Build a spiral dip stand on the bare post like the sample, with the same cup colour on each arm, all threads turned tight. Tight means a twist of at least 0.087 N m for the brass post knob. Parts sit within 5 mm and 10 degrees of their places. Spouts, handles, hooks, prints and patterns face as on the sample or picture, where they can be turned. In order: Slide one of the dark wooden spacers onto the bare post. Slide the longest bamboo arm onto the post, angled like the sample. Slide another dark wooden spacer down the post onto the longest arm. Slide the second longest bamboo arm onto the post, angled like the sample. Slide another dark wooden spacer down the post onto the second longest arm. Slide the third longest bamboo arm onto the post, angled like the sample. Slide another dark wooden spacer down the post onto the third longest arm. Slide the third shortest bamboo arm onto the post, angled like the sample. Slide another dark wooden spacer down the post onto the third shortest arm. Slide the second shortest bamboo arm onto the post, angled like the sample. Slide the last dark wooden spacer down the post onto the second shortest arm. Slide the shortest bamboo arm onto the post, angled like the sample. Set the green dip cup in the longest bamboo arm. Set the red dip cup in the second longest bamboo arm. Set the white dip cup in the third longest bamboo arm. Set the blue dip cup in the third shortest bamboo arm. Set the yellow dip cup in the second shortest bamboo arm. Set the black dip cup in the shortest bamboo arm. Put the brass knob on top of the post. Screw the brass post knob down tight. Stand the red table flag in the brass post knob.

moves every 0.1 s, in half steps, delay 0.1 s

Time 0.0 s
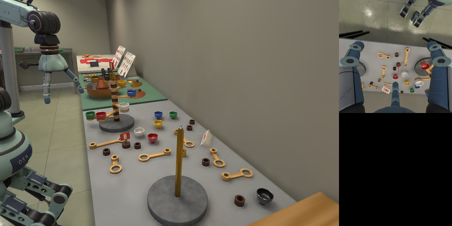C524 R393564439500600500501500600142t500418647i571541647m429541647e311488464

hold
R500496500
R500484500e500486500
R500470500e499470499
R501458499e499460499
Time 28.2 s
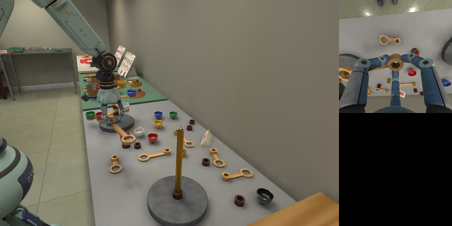C524 R441595443501600499525500597028t500478646i520511646m481511645e394468409

R557466455500576500500
R555466454499574501500
R557464452499576501500
R558464451499576501500i487492494
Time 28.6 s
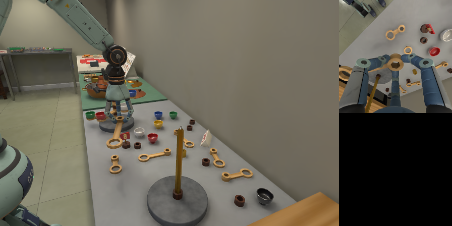C524 R453587433499600500573501568028t500478646i520511646m481511645e396467404

R560464450500576500500
R560462447499576499500
R561462445497576500500
R563462447499574501500
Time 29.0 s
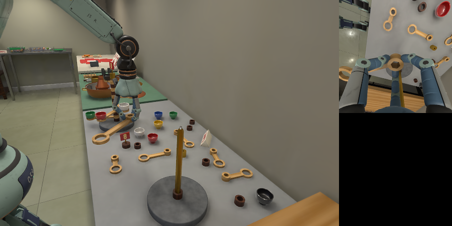C524 R466579422499600500599501517028t500478646i520511646m481511645e398467399

R563462447500574500500
R564462445497574500500
R567460443497576500500
R568462441497576500500
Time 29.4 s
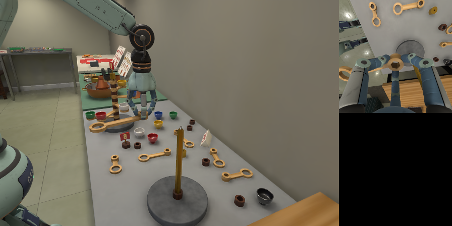C524 R480571410498600500592502462028t500478646i520511646m481511645e404470395

R568462441499576499500
R570464440499574499500t500511495m511493495
R571468439499572499500
R564476445499564499500
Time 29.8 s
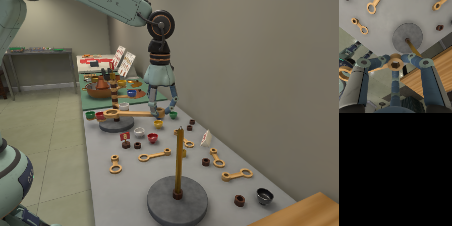C524 R493563399498600500563501422028t500478646i520511646m481511645e412475391

R554484455499554499500
R536490469499536499500
R523494481500520500500
R510498490500510500500t500509496i490493495m509494496
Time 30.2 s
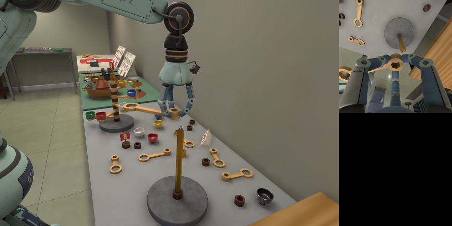C524 R505559388499600500526500403028t500478646i520511646m481511645e420481387

R503500497t500507497i492494496m506495497
hold
hold
hold
R510510499500502500500
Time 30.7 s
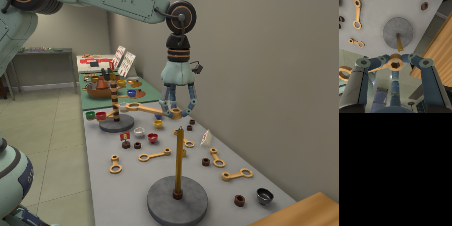C524 R506559388499600500523500403029t500478646i520511646m480511646e421483387

R520522495500504500500
R523534495503504500500
R516540496
R509536497
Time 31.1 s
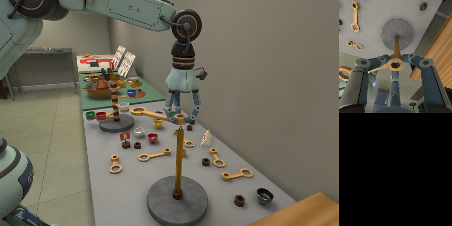C524 R510564387499600501521501402029t500478646i520511646m480511646e425486386

R503530500500502500500
R500524500
R500528500497500500500
R499538501489500497500
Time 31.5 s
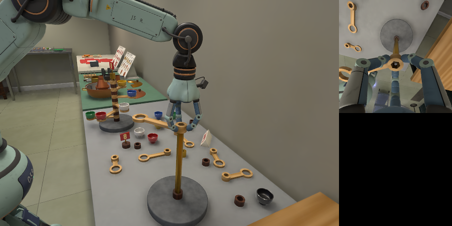C524 R510571387499600501520501402029t500478646i520511646m480511645e427488386

R500548506478500494500t500509496i491493496m509495496
R500548508468500492500t500508497m508495497
R500544508465500492500t500509497i490493496m509493496
R500544508462500492500t500509496i487492494m511491494
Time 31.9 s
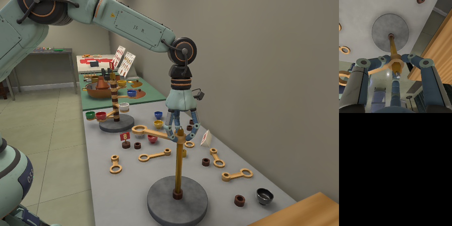C524 R510580387503599483520483403029t500479645i520511646m480512646e427489390

R500544508462500492500i486490493m512490493
R500548508462500492500
R500556508464500490500t500506498
R500572506472500493500
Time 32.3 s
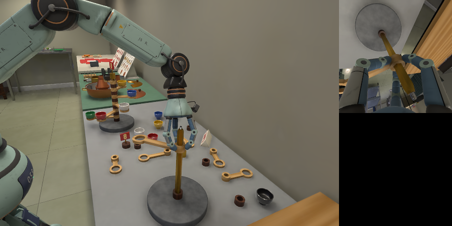C524 R510590388509590458519457411028t500482643i520513647m480514646e429493398

R500588503483500497500t500504500m514488492
R501594501
R501596499
R501596499t500503501i484487491
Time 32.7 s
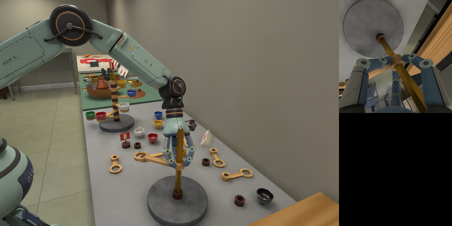C524 R510608388510586450517449416028t500482643i520514647m479513647e434502403

R501594499t500500502i489491494m510492495
R500584500
R500572500i488490493m511492494
R500552500t500500501
